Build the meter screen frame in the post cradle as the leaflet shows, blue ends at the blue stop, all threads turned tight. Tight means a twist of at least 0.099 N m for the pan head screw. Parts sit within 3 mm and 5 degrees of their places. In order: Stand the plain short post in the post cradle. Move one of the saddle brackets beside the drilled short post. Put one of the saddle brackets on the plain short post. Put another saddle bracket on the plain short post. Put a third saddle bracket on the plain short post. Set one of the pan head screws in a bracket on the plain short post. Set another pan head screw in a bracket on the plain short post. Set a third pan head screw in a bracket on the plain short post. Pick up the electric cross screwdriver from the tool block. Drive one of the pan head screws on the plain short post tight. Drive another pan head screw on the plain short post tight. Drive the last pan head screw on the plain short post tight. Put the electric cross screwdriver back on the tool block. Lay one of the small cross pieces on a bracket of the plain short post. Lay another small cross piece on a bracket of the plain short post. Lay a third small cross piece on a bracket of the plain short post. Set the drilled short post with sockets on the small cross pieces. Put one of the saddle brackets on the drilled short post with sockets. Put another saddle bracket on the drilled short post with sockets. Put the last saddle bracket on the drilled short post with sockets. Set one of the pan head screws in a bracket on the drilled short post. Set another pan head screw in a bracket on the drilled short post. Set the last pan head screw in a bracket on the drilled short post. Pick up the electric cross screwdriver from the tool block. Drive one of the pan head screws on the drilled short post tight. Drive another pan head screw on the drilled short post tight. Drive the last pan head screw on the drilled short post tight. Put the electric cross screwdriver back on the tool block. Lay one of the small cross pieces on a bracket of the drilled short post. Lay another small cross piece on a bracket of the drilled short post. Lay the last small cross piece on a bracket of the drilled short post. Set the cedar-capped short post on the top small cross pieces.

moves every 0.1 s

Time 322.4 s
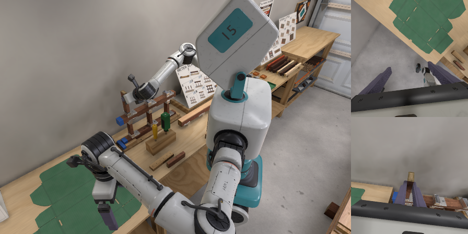C539 R429671495444556561573500568018e513613510 L453662337500600500498500600128e514611296

R500514500
R500513500
R500510500
R500508500
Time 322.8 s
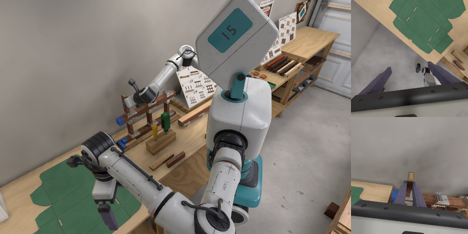C539 R429676495444556561573500568018e512616510 L453662337500600500498500600128e514611296

hold
R500503500
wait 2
R500503500500500499513
hold
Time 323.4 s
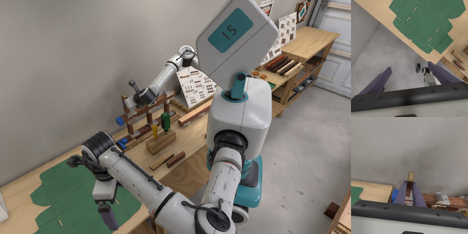C539 R429677495444556561573500568018e512617510 L453662337500600500498500600128e514611296

hold
R500503501499500500500
hold
hold
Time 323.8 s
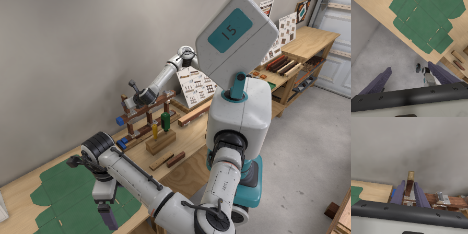C539 R429677495444556560573500568031e512617510 L453662337500600500498500600128e514611296

hold
hold
hold
R504496496
R509491491
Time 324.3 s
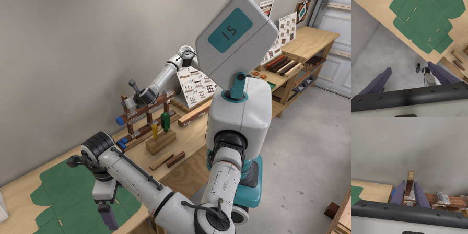C539 R429677494444557560573500568031e512616510 L453662337500600500498500600128e514611296

R514486485
R519483480501500499500
R524482475502499495500
R527487471503497490500
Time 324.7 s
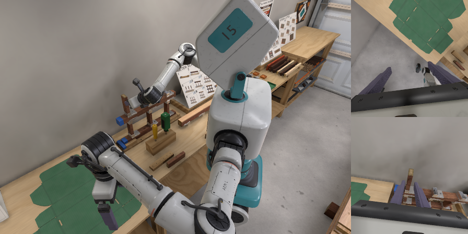C539 R436671487444557561573499568031e512611507 L453662337500600500498500600128e514611296

R529501468504493480500
R530516467506489471500
R529526468506486467500e494496472
R529531468505485466500e493501472
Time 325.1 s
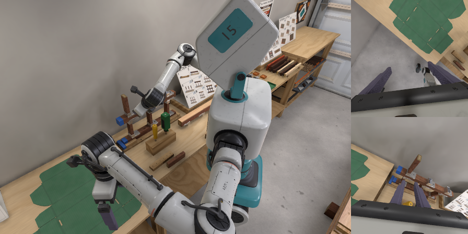C539 R450675472461571558554467578031e510609497 L453662337500600500498500600128e514611296

R528533469502483466500e490512477
R527537470500482466500
R526538472498481467500
R526537471496480468500
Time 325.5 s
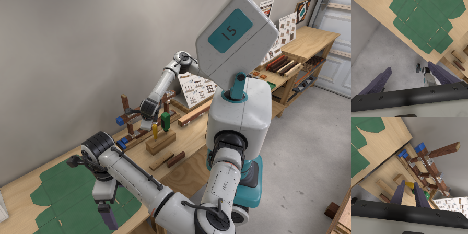C539 R462690458486585551509450586031e505616488 L453662337500600500498500600128e514611296

R526537472493479470500
R526539473491479471500
R525540474490478472500
R525540476488478473500
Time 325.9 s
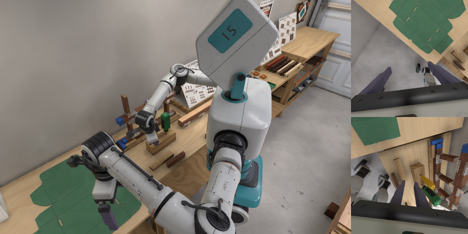C539 R473707446512591539461468586031e502630483 L453662337500600500498500600128e514611296

R525540480487480476500
R523540487488484480500
R518536495492489487500
R512529501495494494500
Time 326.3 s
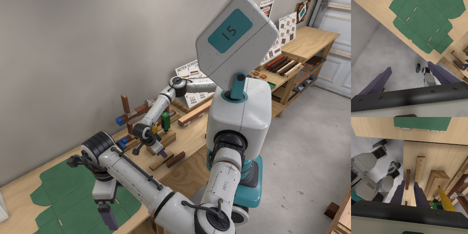C539 R483724440531590529436497577031e502644481 L453662337500600500498500600128e514611296

R507518503
R503509502
R501504501
R500502501500500500500
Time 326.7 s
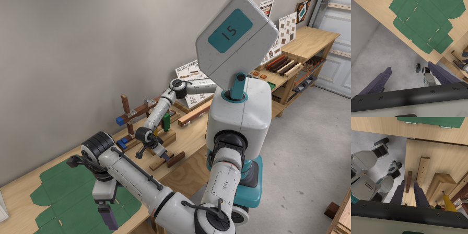C539 R485730441532591528434500575031e502647483 L453662337500600500498500600128e514611296

hold
hold
hold
R502504502
R505509505
